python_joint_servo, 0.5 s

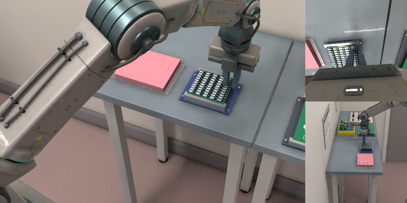R joints 26 52 16 73 -15 57 -17, 662 -185 843, 0 0 -100, 15 -99 0, 13. Torso joints 474. Camera -48 -481 1651, 52 40 -76, 56 -83 -5
arm.servo_j([0.453, 0.910, 0.272, 1.279, -0.259, 0.989, -0.291])
arm.gripper.move(0.013)
torso.move(0.474)

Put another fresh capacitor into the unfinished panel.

arm.servo_j([0.429, 0.854, 0.276, 1.326, -0.250, 0.996, -0.261])
